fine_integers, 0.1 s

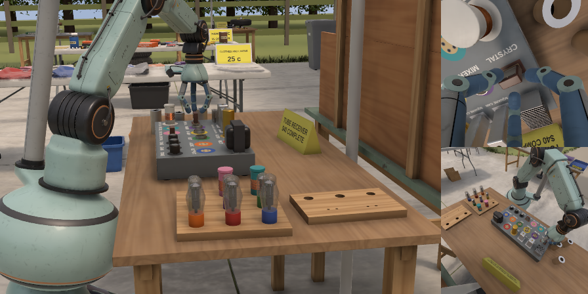R 437 306 113, -3 -3 -100, 99 12 -3, 33, tips 0 -25 146, 21 12 146, -21 13 147. Base. Camera -421 -1279 459, 50 83 -26, 85 -52 -2
43682,30588,11300,-20855,-23426,645,3308,0,-2452,14629,2109,1200,14634,-2145,1251,14665,0,0,0

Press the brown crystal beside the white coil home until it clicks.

43648,30401,12300,-20781,-23547,461,2409,0,-2011,14632,1708,999,14634,-1745,950,14661,6,18,0
